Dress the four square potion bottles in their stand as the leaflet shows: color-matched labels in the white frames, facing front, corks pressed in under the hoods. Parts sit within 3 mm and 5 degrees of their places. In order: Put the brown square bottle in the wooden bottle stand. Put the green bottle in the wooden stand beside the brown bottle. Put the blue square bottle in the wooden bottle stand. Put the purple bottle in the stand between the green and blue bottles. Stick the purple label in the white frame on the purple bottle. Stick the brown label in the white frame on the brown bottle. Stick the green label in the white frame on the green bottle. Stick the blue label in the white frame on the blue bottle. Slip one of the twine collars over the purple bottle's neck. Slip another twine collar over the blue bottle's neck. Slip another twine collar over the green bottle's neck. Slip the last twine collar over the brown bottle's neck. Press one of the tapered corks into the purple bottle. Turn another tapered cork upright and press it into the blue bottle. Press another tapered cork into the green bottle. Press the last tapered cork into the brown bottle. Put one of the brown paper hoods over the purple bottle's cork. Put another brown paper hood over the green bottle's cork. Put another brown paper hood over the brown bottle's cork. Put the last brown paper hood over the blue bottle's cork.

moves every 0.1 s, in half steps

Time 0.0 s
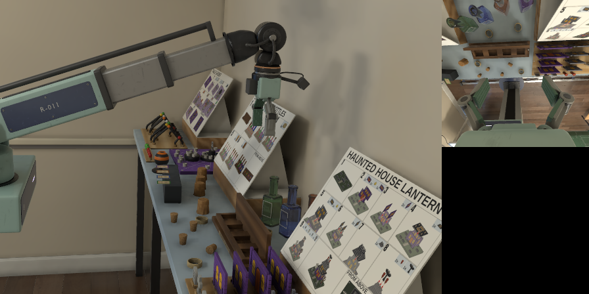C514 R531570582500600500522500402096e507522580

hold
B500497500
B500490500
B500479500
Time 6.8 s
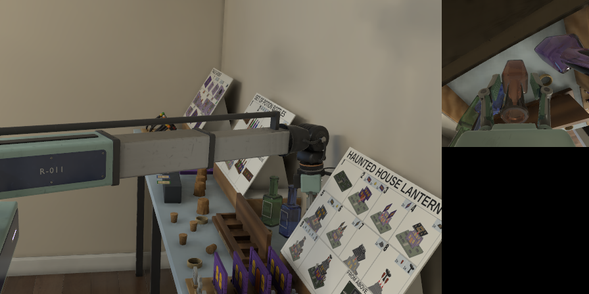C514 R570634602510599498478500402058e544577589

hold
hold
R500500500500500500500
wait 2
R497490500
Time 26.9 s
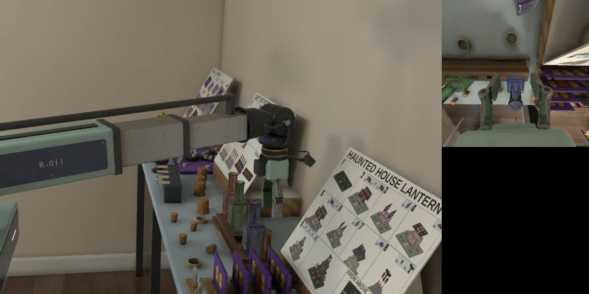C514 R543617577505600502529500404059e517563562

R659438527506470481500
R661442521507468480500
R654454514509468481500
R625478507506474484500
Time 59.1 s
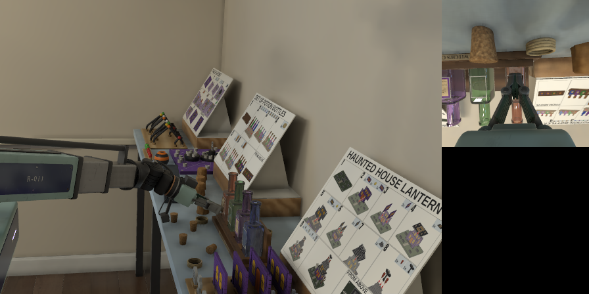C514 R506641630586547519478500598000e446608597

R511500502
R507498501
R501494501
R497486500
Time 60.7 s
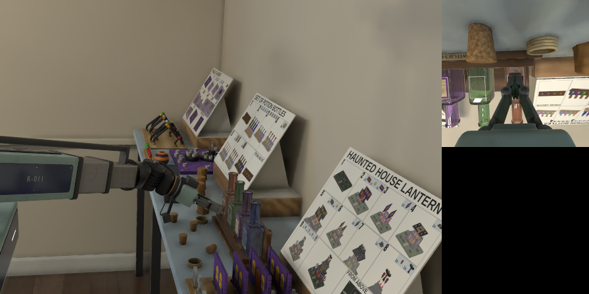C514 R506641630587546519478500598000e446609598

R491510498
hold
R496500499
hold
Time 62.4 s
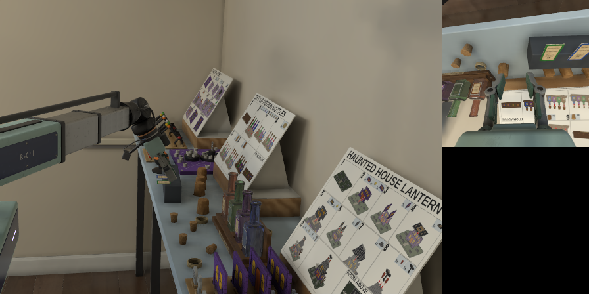C514 R467626667546589507485500599042e434575639

R432492597495504544500
R453510568496502531500
R475514537
R488510516
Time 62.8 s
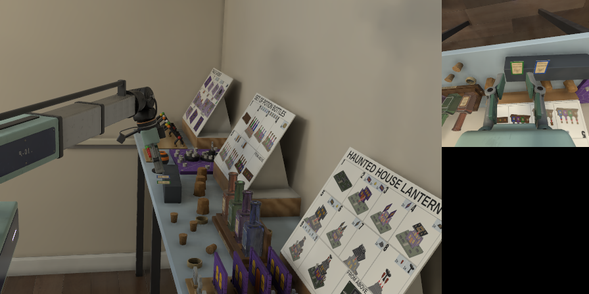C514 R457626680527596503487500599042e435571654

hold
hold
hold
R500512500
R499524499
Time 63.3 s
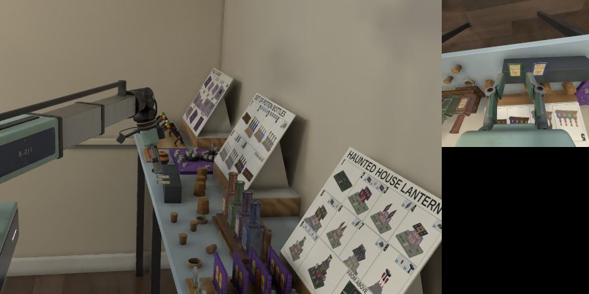C514 R457627681526596503487500599042e435572655

R499542499
R497552497
R499550499
R499536499
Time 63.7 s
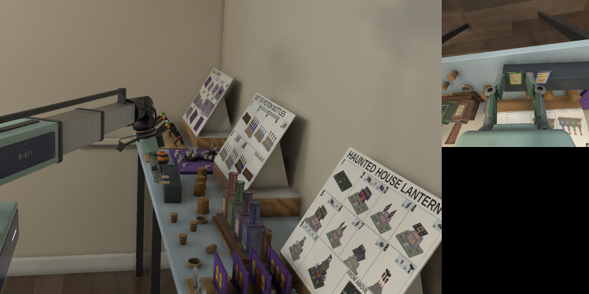C514 R456634680526596503487500599042e435579654

R500520500
hold
hold
hold
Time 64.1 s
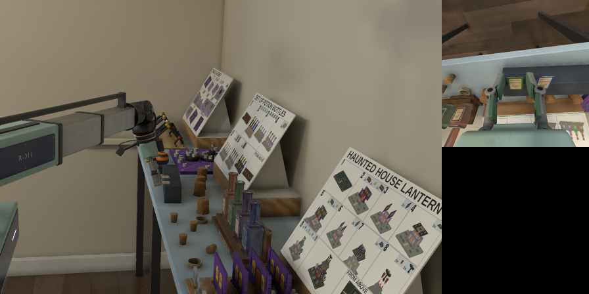C514 R456637680526596503487500599042e435581654

hold
R500500500500498500488
hold
hold
hold
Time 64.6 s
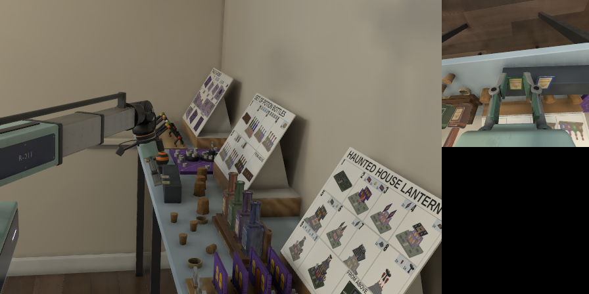C514 R456637680526596503486500599032e435581654

R501492499
R503482497
R509470481501500493500
R523462453502500483500
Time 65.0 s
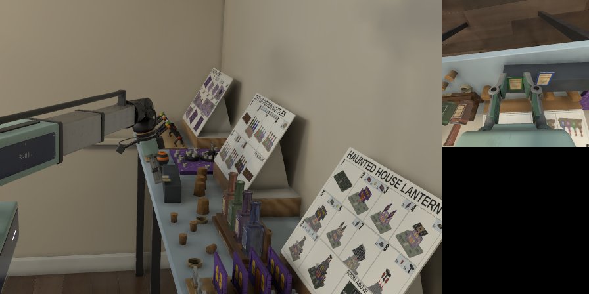C514 R457634679528596504486500599032e435579654

R540468420504498471500
R556480389506496460500
R567498372507496453500
R570510362509496449500
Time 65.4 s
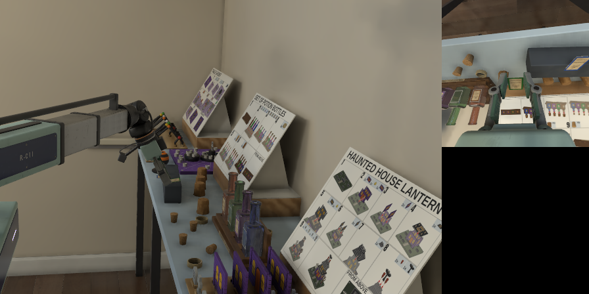C514 R466631661548588508485500599032e432579636

R573516361507496447500
R575520360507496447500
R575522360507494447500
R573524361510494447500
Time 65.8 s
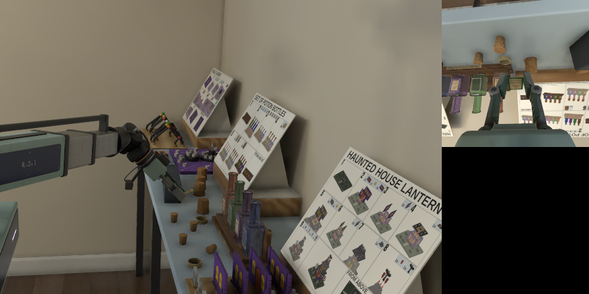C514 R479634639571569513482500598032e430590611

R578524363510494447500
R581524365510496450500
R587522376509496451500
R592520392509496457500
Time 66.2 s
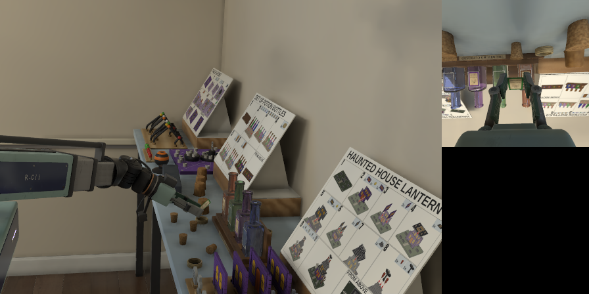C514 R493638617587546519479500598032e432604587

R589516422507496466500
R577510456
R554506484501500490500
R530502497
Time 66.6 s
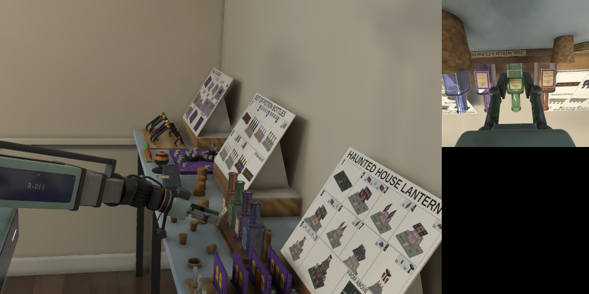C514 R505639609591535521478500597032e440612577

hold
hold
R501500499
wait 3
R503502500
R506502500
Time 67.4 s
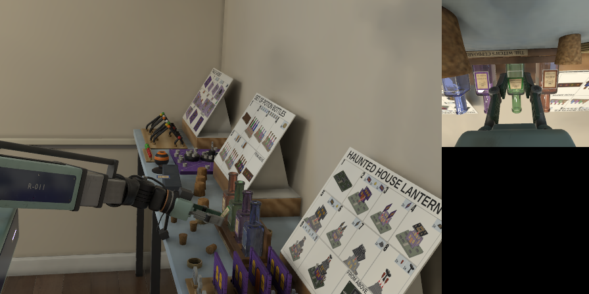C514 R506640609592534520478500598032e442612577

R511506502
R516506503
R519506503500498500500
R519506503
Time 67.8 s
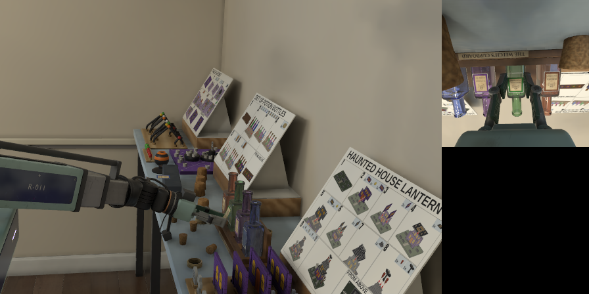C514 R508640610592534520478500598032e444613578

R513504504
R509502502
hold
hold
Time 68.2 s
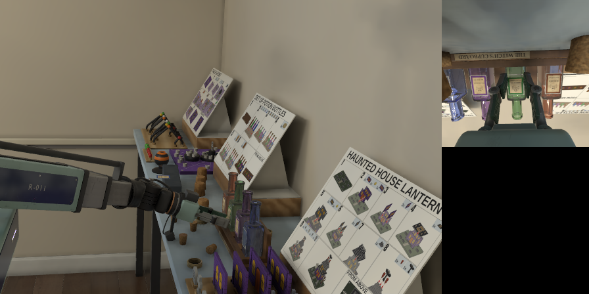C514 R510641610592534521477500597032e445613578

R501500501
hold
hold
R500500500500500500508
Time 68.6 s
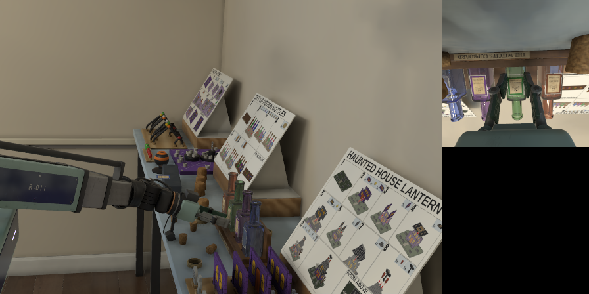C514 R510641610592534521477500597032e446613578

hold
hold
hold
hold
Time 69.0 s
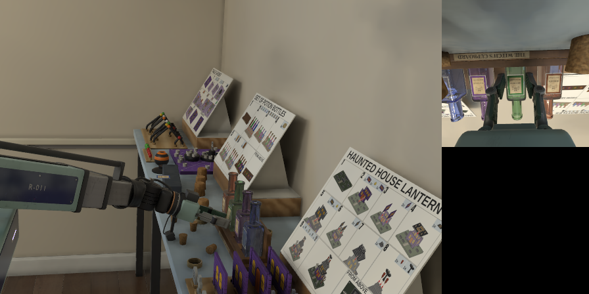C514 R510641610592534521477500597040e445613578

hold
R500500500500500503500
R497498500498502511500
R494498497497502519500
R491496498496502523500
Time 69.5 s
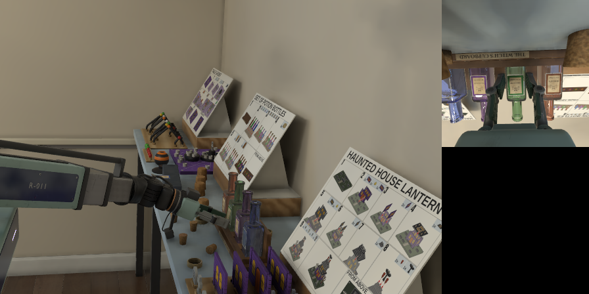C514 R509641610589540520478500598040e446611578

R493498499495500520500
R494498500
hold
hold
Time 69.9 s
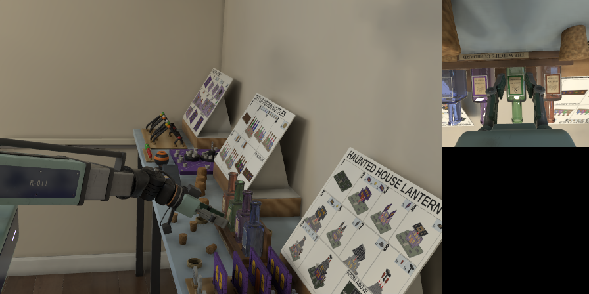C514 R508640610586547519478500598040e447607578

hold
R500500500500500500460
hold
hold
hold
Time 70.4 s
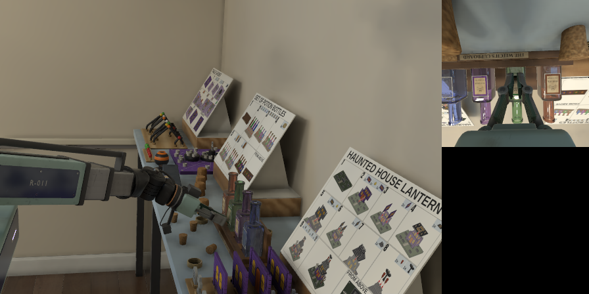C514 R508640610586547519478500598000e447607578

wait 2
R501500501
R507500501
R513500504
R516502503
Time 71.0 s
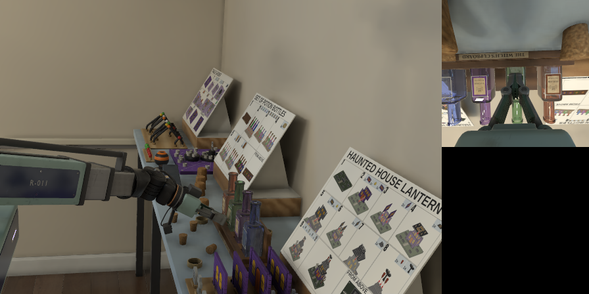C514 R509640610586547519478500598000e448607579

R517502505
hold
R507500501
R501494501
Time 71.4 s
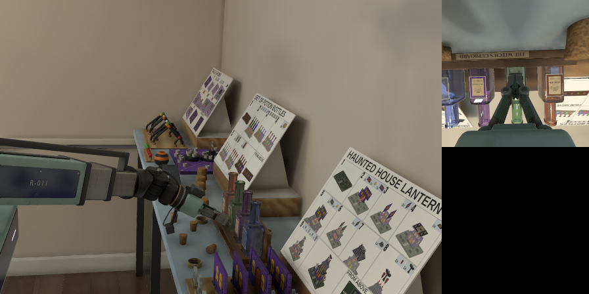C514 R511641610586547519478500598000e449607579

R497486500
R497472500
R499464499
R504468501
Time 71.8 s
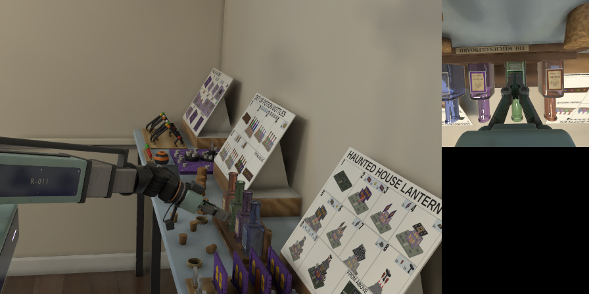C514 R510637610586547519478500598000e448604579

R509480502
R509494502
R507506501
R507520501
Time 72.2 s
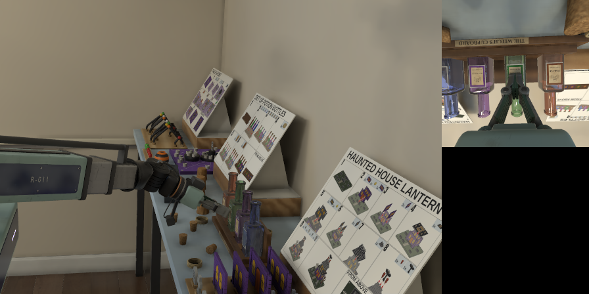C514 R511635610586547519478500598000e449602579

R506530503
R506542503
R506544503
R500536500
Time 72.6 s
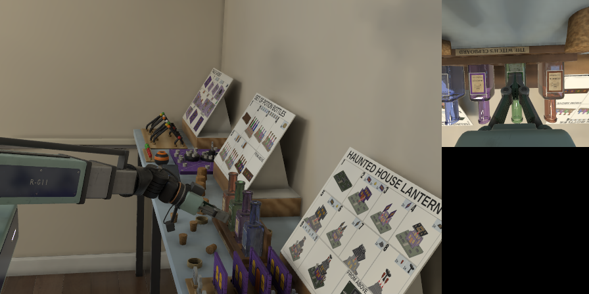C514 R511640610586547519478500598000e449607579

R493522499
hold
R493502499
R496500499
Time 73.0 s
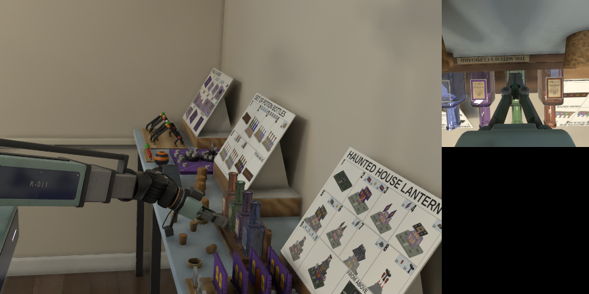C514 R510642610586547519478500598000e448609579

hold
hold
R482498502500500503540
R459496509499500504540
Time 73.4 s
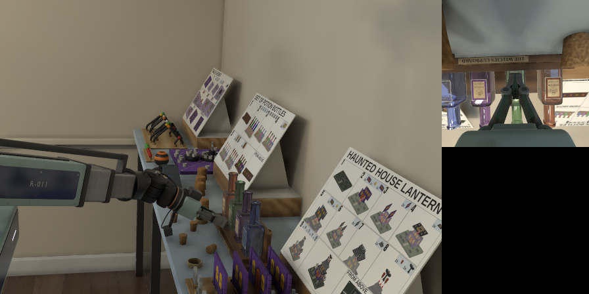C514 R508642610586548519478500598000e448609579

R431486538498502511540
R412478571495504520536
R405468609495504530500
R407464631492504536500
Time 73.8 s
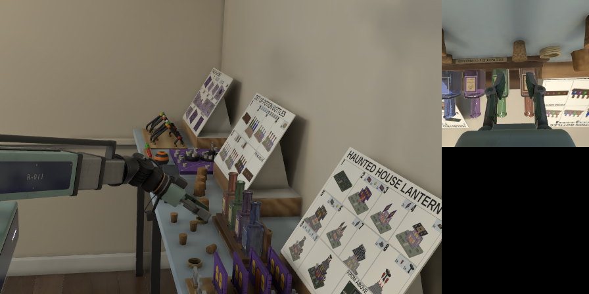C514 R495638622580557516480500598042e439602588

R413462642492504539500
R417460649492504541500
R419460650492504541500
R423460651494504540500
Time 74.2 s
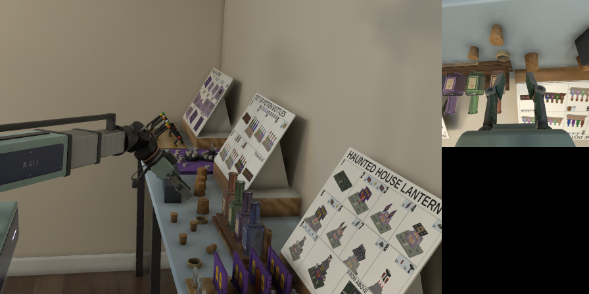C514 R481632646566575511483500598042e435589612

R423460651494504540500
R423462651495504541500
R423464651495504541500
R423466651495504541500
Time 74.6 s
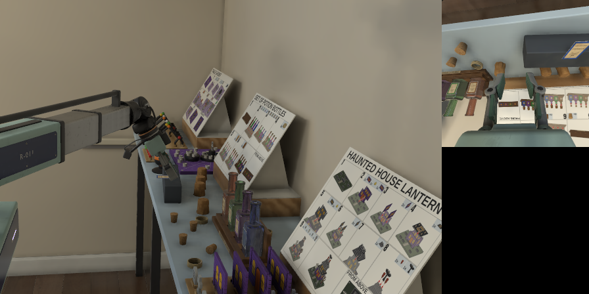C514 R468626670547588507485500599042e434577639

R427476650494504540500
R430488641495504539500
R446508611496502531500
R463520574498502520500
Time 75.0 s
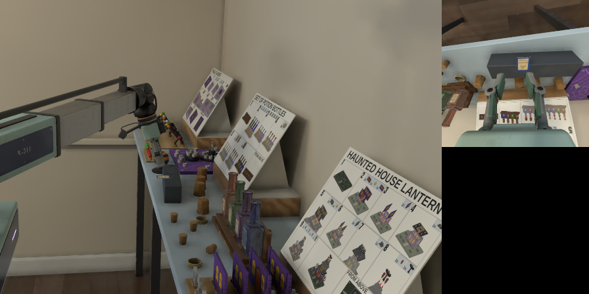C514 R457624692529596503487500599042e434570664

R482520538
R491512516
R497504506500500503500
hold
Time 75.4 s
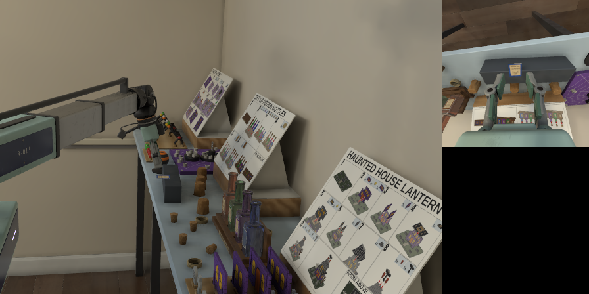C514 R455626695526597503487500599042e434572669

R500500500
hold
R499506499
R499516499
R499532499
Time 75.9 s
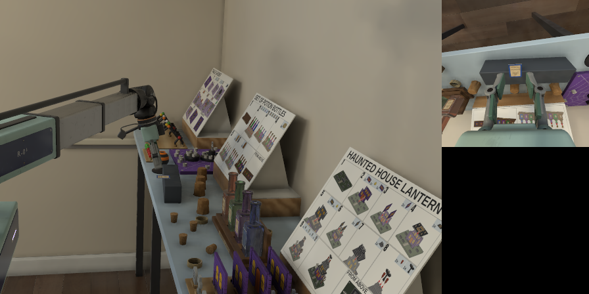C514 R455627695525597503487500599042e434572669

R499548499
R499552499
R497544500500498500500
R497528500
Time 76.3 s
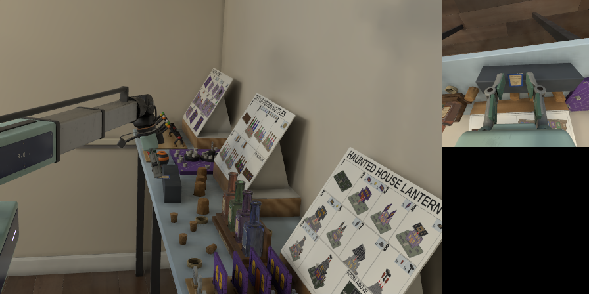C514 R455635695526597503487500599042e434579669

hold
hold
hold
hold
R500500500500500500488
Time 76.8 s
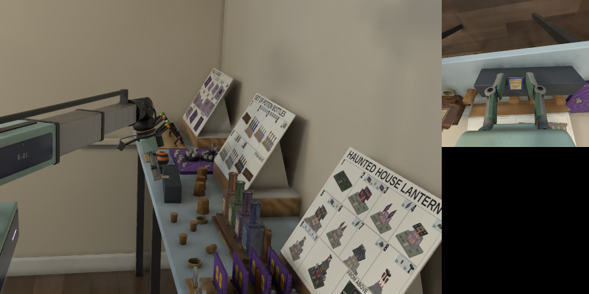C514 R454637695526597503486500599042e434581669

hold
hold
hold
R501492499
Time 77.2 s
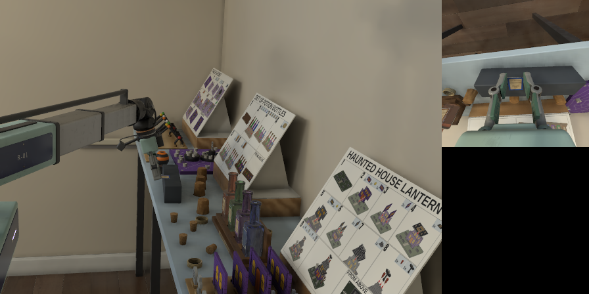C514 R454637695526597503487500599032e434581669

R503478494501500499500
R511464472501500493500
R525458436502500486500
R540464399503500479500
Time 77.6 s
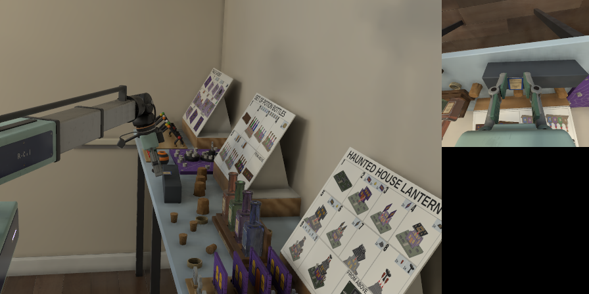C514 R457631690530595504486500599032e433577665

R552478367504498471500
R558494348505498467500
R562504341504498466500
R562510341505500464500
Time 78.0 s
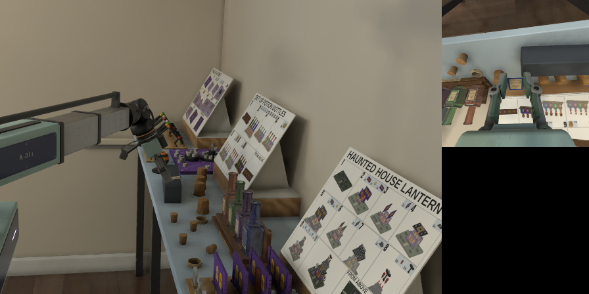C514 R466630665546588507485500599032e433578641

R562514341505500464500
R562516341505498464500
R561516340504498466500
R561516340502498464500
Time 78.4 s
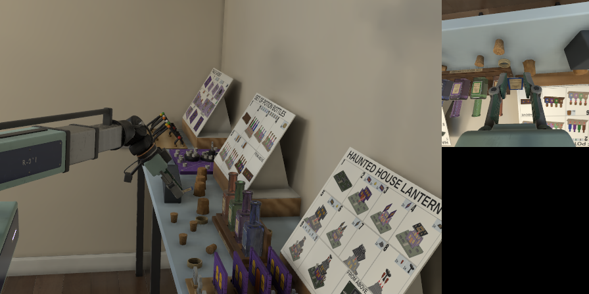C514 R477633639563577510484500599032e433585613

R561518340505500464500
R562518341505498464500
R562516341505498464500
R562516341505498464500
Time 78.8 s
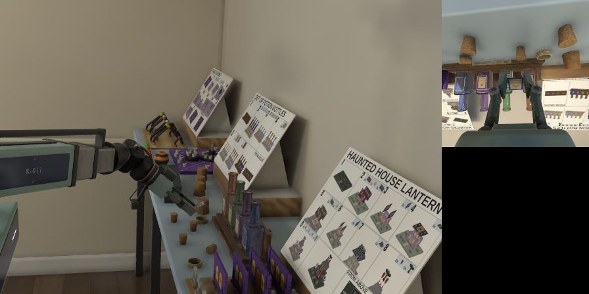C514 R488636613577563513483500599032e433594586

R561516342504498466500
R562516344504498466500
R567516345505498467500
R573514350505496467500
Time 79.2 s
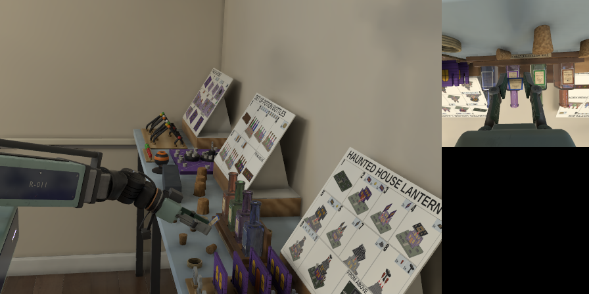C514 R499638587587546516482500598032e436603561

R580512363505494470500
R581510395504494477500
R573506437502496486500
R554504473501498493500
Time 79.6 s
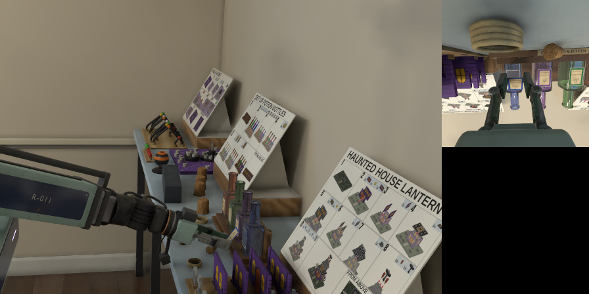C514 R511640570592535520478500598032e443610542

R531500493
R514500499
hold
hold
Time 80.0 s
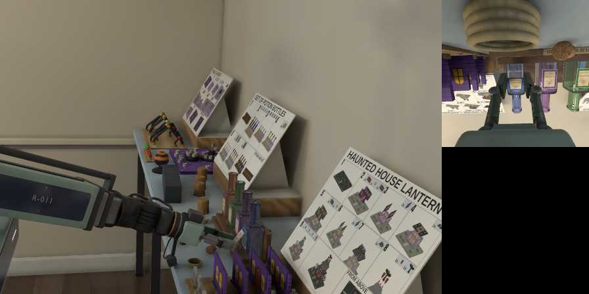C514 R514640570592534520478500598032e446611542

hold
R501500501
R504502501
R511506502
R516508503
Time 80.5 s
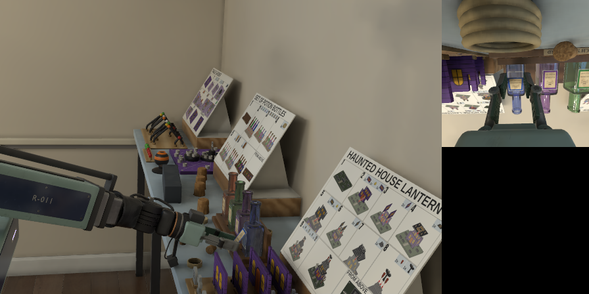C514 R515640570592534520478500598032e447611542

R520508505
R519506503
R514502502
R509500502
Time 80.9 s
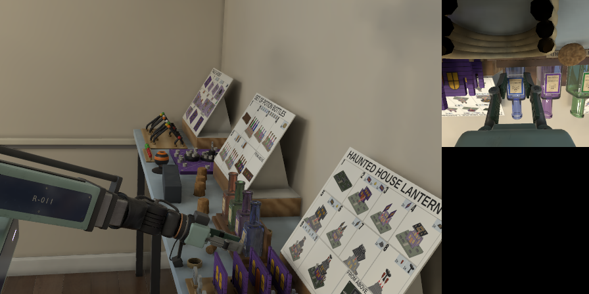C514 R518641571592534520478500598032e449612543

R504500501
hold
hold
hold
